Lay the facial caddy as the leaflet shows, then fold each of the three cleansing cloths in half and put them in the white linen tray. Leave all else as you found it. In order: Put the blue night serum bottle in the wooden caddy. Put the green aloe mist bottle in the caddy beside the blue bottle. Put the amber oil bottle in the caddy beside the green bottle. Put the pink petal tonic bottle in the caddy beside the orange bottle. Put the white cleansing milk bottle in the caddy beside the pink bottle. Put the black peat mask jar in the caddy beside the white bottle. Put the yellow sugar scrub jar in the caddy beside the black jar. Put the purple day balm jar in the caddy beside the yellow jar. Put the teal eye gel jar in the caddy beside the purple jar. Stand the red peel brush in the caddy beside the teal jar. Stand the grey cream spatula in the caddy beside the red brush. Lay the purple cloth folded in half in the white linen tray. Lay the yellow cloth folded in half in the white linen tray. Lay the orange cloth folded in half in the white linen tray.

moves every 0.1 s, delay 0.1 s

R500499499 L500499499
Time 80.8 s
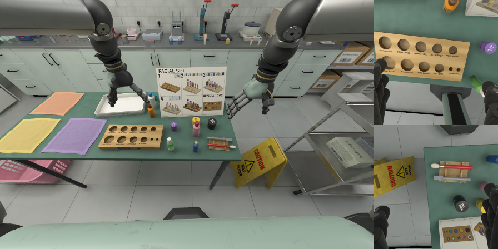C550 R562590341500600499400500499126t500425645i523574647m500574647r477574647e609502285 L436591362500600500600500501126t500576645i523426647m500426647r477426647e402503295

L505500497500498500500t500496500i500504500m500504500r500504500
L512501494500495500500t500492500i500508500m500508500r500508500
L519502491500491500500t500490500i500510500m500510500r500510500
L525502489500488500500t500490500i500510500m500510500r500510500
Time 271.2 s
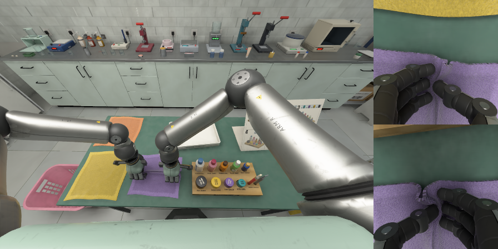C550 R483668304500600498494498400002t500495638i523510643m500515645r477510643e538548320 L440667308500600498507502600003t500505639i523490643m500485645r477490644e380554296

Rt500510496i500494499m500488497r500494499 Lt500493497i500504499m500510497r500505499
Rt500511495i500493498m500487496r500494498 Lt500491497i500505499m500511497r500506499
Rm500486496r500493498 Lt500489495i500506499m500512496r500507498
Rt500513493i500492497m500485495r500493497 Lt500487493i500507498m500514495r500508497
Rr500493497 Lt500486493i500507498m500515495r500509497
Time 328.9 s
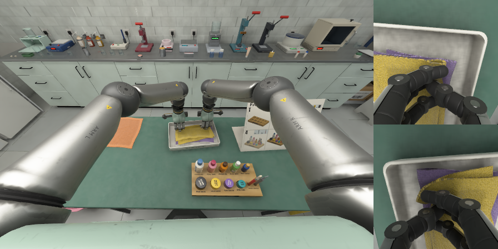C550 R530662381500600498511498401000t500502641i523490639m500512649r477496643e561554322 L489661377501600498490502600000t500496639i523506640m500485650r477504642e453556319

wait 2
R500500500m500478490 L498500499t500484489r500506497
Rt500513492i500503502m500479491r500497499 L498500500t500490494i500497502m500523491r500502499
R499499501t500498500i500513505m500490495r500507502 L498499501t500505502i500489505m500512495r500492503
R499499502t500491504i500515507m500493498r500509504 L498499501t500511505i500487506m500509497r500490504
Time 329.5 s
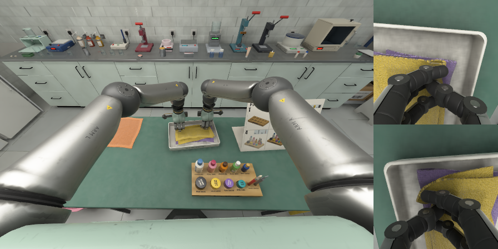C550 R530662381499600498511498401000t500502641i523491640m500512649r477496643e560555322 L489661377501600498490502600000t500496639i523506640m500485650r477504642e453557319

R499498502t500486504i500516505m500497497r500513503 L498498501t500516506i500486505m500504497r500486504
R498497500t500489504i500507503m500496498r500509503 L499497500i500494503m500504498r500491503
R499496500t500487503i500507501m500501499r500511502 L500496500t500512503i500494501m500499499r500489502
R499495500t500494502i500503501m500500499r500504501 L500495499t500503500m500500499r500494501
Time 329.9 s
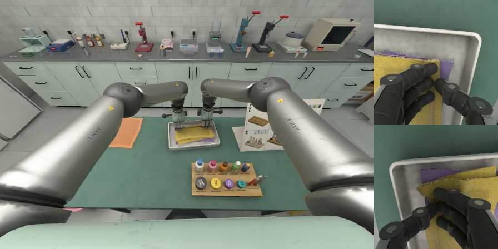C550 R530662382500600498511498401000t500492644i523507646m500509647r477507646e559555321 L488660378500600498490502599001t500509645i523493646m500490647r477491646e454557318

R499493499t500493500i500506500m500505500r500504500 L499493499t500503499i500494500m500496499r500494500
R499491498t500500499i500502500m500502500r500499499 L499491498t500500499i500498500m500498500r500501499
R500489497t500498499i500505500m500505500r500503499 L499489497t500504500i500496500m500495500r500499499
R500487496t500500499i500502500m500502500r500501499 L499487496t500502500i500498500m500498500r500501499
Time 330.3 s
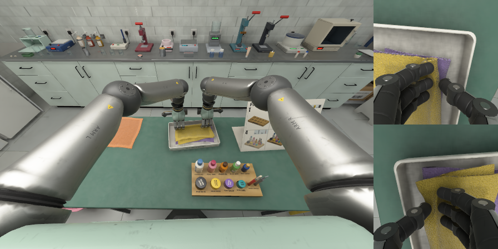C550 R530659383500600498511498401009t500485645i523511646m500511646r477512647e559553321 L489658379500600499490501600008t500514645i523488646m500488646r477485647e454555318

R500485495t500496500i500505500m500505500r500505500 L499485495t500505500i500495500m500495500r500497500
R500484494t500498500i500502500m500502500r500502500 L500485493t500502500i500498500m500498500r500499500
R501485492t500495500i500505500m500505500r500505500 L500485491t500505500i500495500m500495500r500496500
R501486492t500493500i500507500m500507500r500507500 L500486491t500507500i500493500m500493500r500493500
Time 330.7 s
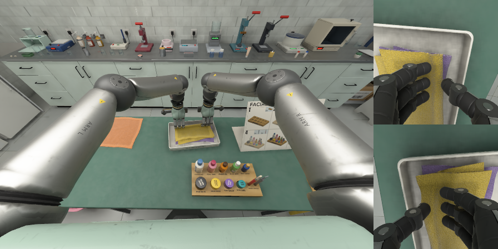C550 R530653381499600498511498401014t500483645i523515646m500515646r477516646e562549321 L489652378500600499490501600015t500517645i523484646m500484646r477484646e450550319

R500491494t500490500i500510500m500510500r500510500 L500491493t500510500i500490500m500490500r500490500
Rt500489500i500511500m500511500r500511500 Lt500511500i500489500m500489500r500489500
Rt500490500i500509500m500510500r500509500 Lt500510500i500491500m500491500r500491500
Ri500506500
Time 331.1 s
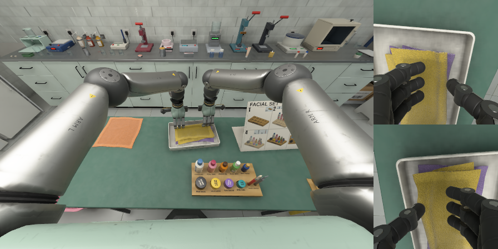C550 R530650380499600498510498401032t500474645i523524647m500524646r477525646e565546321 L489648376500600499490501599033t500526645i523475647m500475646r477475646e447547319

hold
Rm500501500
hold
R500498497 L499499498
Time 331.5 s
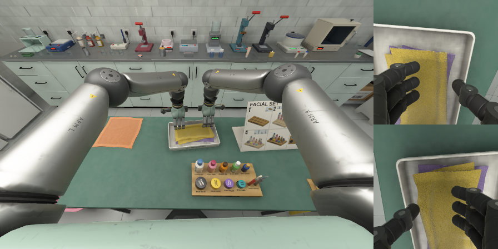C550 R530650380500600498511498401045t500468645i523530647m500531646r477530646e565546321 L489649375500600499490501599045t500532645i523470647m500470646r477470646e448547319

hold
hold
hold
R495498497500501500500 L494498497
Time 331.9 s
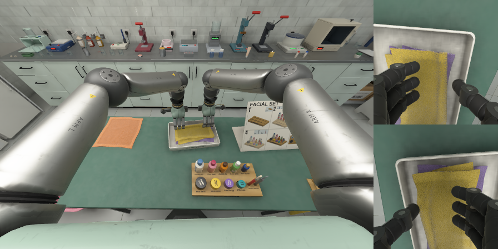C550 R531650379499600498511498401045t500468645i523530647m500531646r477530646e565546321 L489649375500600499490501599045t500532645i523470647m500469646r477470646e447547319

R490496495 L489496497500501500500
R485494493500502500500 L484494497500502500500
R481493492500504500500 L480493497500503500500
R478493491500505500500 L477492497500505499500
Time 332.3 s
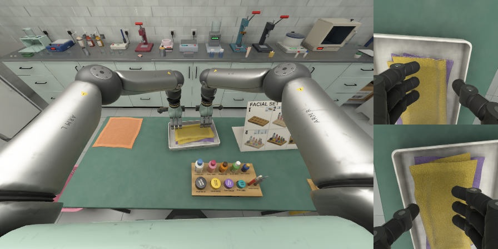C550 R526648378499600498508498400045t500468645i523530647m500531646r477530646e564545321 L484647375500600499492501600045t500532645i523470647m500469646r477470646e443545319

R475492489500505500500 L474492497500506499500
R471493489500506500500 L471494498500506500500
R470494490500507500500 L469495499500507500500
R469496490500507500500 L469496499500507500500
